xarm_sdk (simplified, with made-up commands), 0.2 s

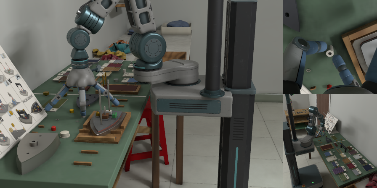R 404 245 30, 1 0 -100, -34 94 0, 23, tips 0 -21 157, 124 0 138, 0 21 157, -124 0 138. Base. Camera -12 1470 493, 15 -94 -31, -99 -15 -2
arm.set_servo_cartesian([404.4, 245.0, 29.8, -179.8, 0.5, -160.3])
arm.set_gripper_position(124)
arm.move_thumb(0.0, -21.3, 157.3)
arm.move_index(123.8, 0.0, 137.9)
arm.move_middle(0.0, 21.0, 157.4)
arm.move_ring(-124.0, 0.0, 138.1)
base.move(0.0, 0.0, 0.0)

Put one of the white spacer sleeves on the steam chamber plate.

arm.set_servo_cartesian([404.4, 244.9, 29.8, -179.8, 0.5, -160.3])
arm.set_gripper_position(75)
arm.move_thumb(0.0, -16.3, 157.3)
arm.move_index(123.3, 0.0, 138.5)
arm.move_middle(0.0, 16.0, 157.4)
arm.move_ring(-124.3, 0.0, 138.5)
